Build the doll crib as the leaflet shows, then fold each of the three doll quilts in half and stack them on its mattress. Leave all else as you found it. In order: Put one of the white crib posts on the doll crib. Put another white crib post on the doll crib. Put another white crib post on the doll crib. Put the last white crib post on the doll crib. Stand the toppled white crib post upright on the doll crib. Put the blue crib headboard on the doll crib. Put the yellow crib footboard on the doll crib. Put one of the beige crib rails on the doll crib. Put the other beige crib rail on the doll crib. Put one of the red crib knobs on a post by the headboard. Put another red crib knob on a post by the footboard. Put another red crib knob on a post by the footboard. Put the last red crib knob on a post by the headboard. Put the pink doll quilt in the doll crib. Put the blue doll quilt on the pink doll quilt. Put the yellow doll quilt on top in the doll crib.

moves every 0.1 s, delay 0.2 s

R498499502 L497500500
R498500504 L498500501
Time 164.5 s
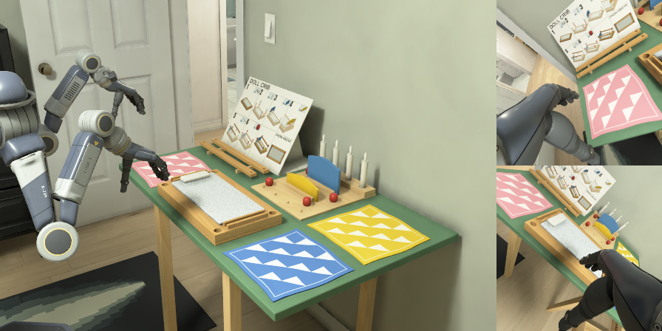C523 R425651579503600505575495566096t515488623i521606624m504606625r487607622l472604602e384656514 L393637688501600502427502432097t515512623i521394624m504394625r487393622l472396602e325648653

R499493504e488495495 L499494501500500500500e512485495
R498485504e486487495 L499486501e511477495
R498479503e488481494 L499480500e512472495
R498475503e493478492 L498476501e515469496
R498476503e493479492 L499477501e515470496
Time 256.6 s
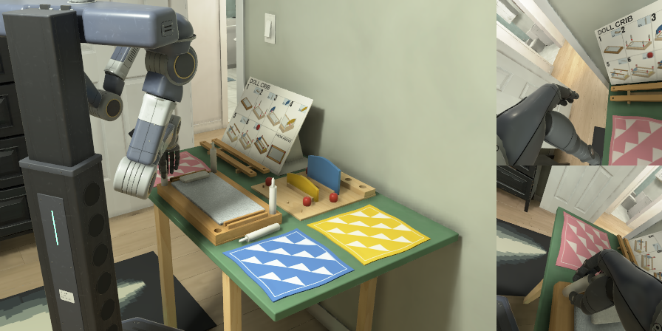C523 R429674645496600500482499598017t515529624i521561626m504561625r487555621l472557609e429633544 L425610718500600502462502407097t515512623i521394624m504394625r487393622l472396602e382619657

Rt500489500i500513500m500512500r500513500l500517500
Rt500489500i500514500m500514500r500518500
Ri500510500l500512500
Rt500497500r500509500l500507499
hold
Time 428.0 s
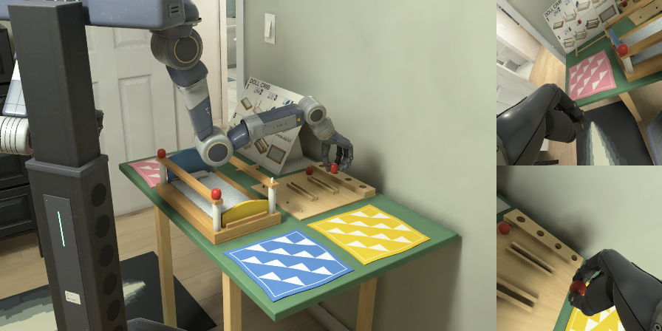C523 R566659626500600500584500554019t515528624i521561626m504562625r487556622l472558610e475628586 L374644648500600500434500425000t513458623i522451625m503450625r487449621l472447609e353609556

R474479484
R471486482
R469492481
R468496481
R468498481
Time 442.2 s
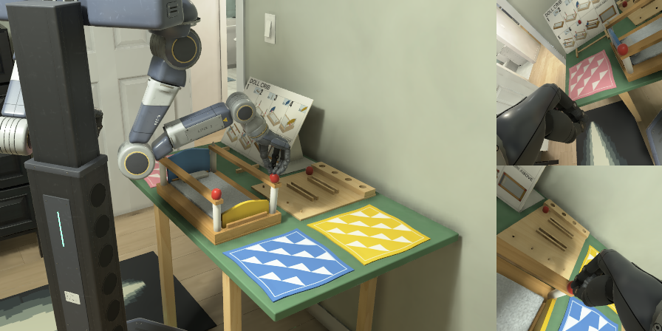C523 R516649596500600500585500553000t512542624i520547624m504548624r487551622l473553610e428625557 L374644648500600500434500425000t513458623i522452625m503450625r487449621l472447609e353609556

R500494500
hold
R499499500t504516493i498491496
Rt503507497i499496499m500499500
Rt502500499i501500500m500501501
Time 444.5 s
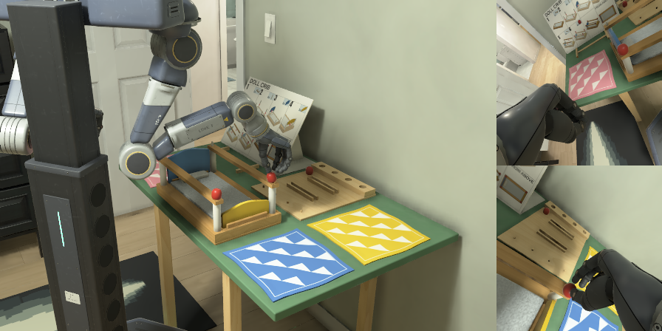C523 R516649596500600501584500554008t515536624i521558625m504558625r487559622l473560610e428625557 L374644648500600500434500425000t513458623i522452625m503450625r487449621l472447609e353609556

R500503500
R500503500
R500504500
R500505500t501499501
R500506500 Li500498500
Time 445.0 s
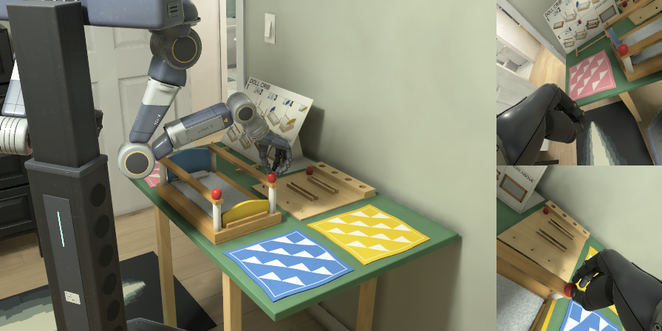C523 R517649596500600501584499554007t514536624i521558625m504558625r487559622l473560610e428625557 L374644648500600500434500425000t513458623i522451625m503450625r487449621l472447609e353609556

R500507499t502499501
R500508499
R500509500
R500510500t503498501
hold
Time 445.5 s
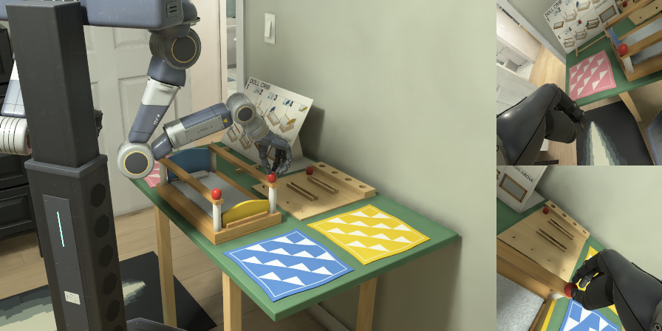C523 R517650596501600501584499554007t514536624i521558625m504558625r487559622l473560610e428625557 L373644648500600500434500425000t513458623i522451625m503450625r487449621l472447609e353609556

Rt504498501
hold
hold
R501506500t504498501
R501501500t504497501
R501497501
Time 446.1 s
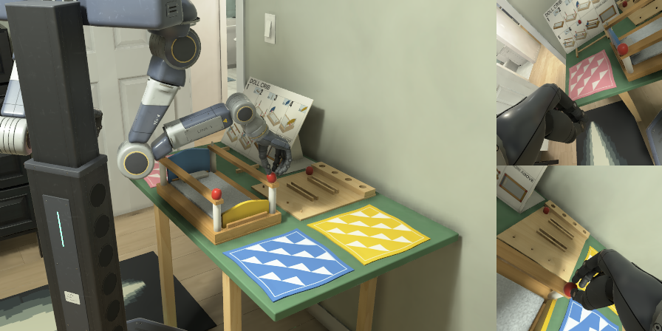C523 R516650596501600501584499554007t514536624i521558625m504558625r487559622l473560610e428625557 L373644648501600500434500425000t513458623i522451625m503450625r487449621l472447609e353609556

R501494501
R503492502t499501499
R505493504t498502499
R507497504t498502499
R506501504
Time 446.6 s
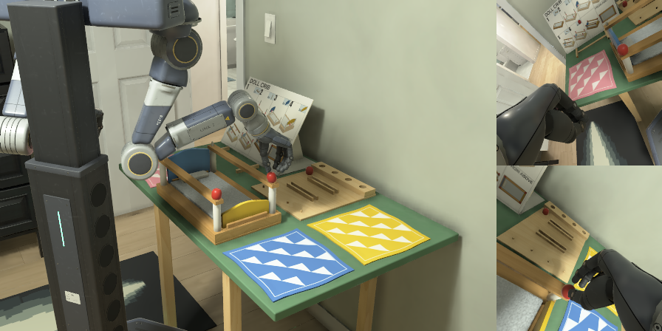C523 R517648597500600501584500554010t518534625i521558625m504558625r487559622l473560610e430626558 L374644648500600500434500425000t513458623i522451625m503450625r487449621l472447609e353609556

R504502502t499500500
hold
hold
hold
hold
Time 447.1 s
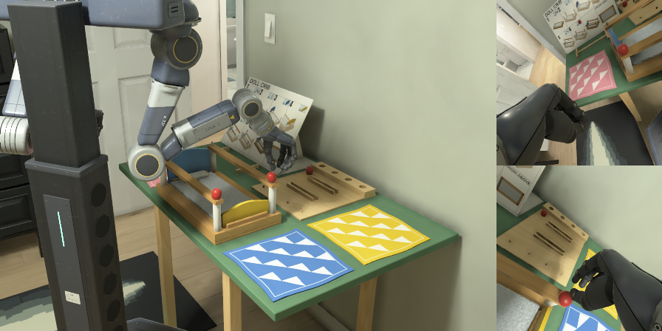C523 R520647598500600501584500554008t515535624i521558625m504558625r487559622l473560610e433627560 L374644648500600500434500425000t513458623i522451625m503450625r487449621l472447609e353609556

hold
R500501500
R499502500
R499502500
R500503500
R500503500
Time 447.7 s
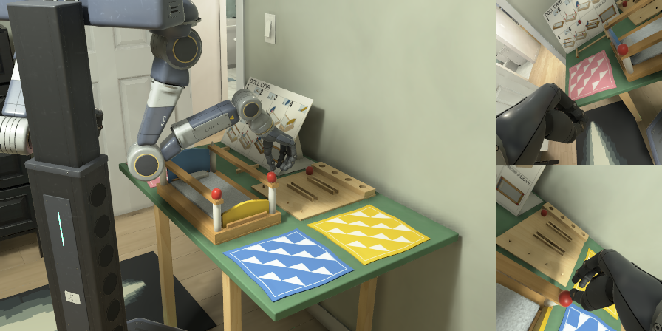C523 R520648598500600501584500554008t515535624i521558625m504558625r487559622l473560610e433627559 L374644648500600500434500425000t513458623i522451625m503450625r487449621l472447609e353609556

R499503500
R499504499
R500505499
R500506499
R500507499
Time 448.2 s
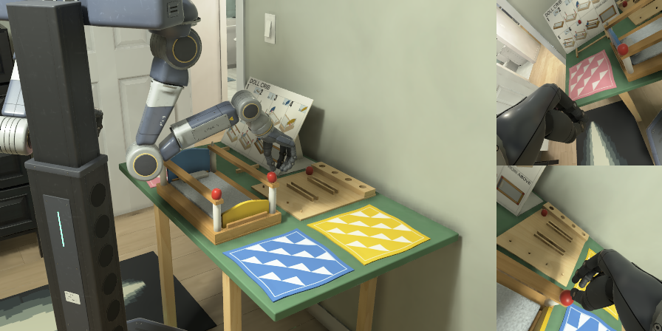C523 R520648598500600501584499554007t515537624i521558625m504558625r487559622l473560610e432627559 L374644648500600500434500425000t513458623i522451625m503450625r487449621l472447609e353609556

R500508499t500497501
R500509499t500496502
R500510500t500495502
R500511500t500493502
R500510499t500492502
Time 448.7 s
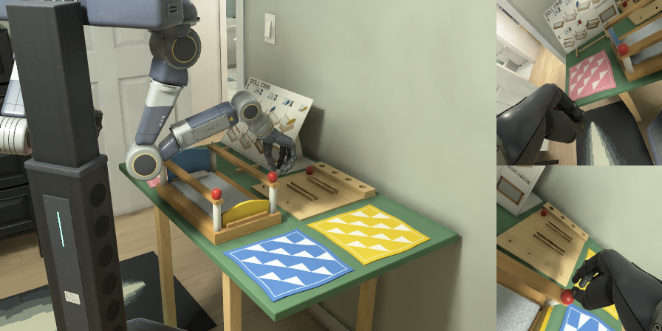C523 R520649598501600501584499554004t515539623i521558625m504558625r487559622l473560610e432627559 L373644648500600500434500425000t513458623i522451625m503450625r487449621l472447609e353609556

R499509498t500490503
R499510498t500489503
R499511498t500487503
R498512498499500501500t500486504
R498512498t500484504
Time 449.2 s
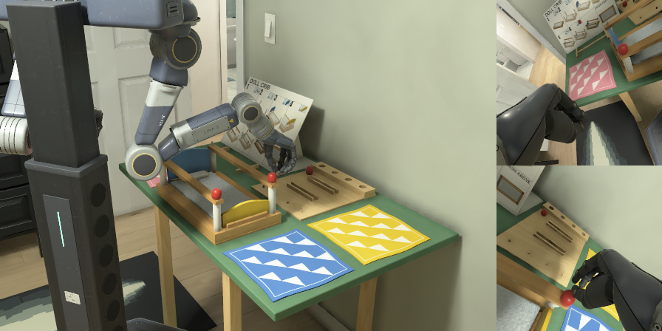C523 R520650599501600501584498554002t516542623i521558625m504558625r487559622l473560610e432627559 L373644648500600500434500425000t513458623i522451625m503450625r487449621l472447609e353609556

R499512498t499482504
Rt499481504
Rt499480504
Rt499480505
R498513497t499479505
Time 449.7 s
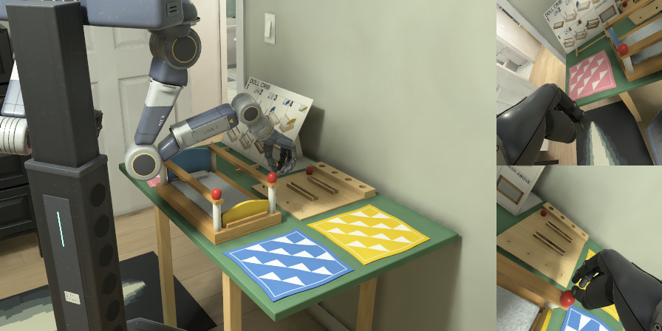C523 R521650599502600501584498554003t515540623i521558625m504558625r487559622l473560610e432627559 L373644648500600500434500425000t513458623i522451625m503450625r487449621l472447609e353609556

Rt500478504
R497514495t500477504
R497515495
R496515495t499476504
R496516494t499475503
R496516494t498474503
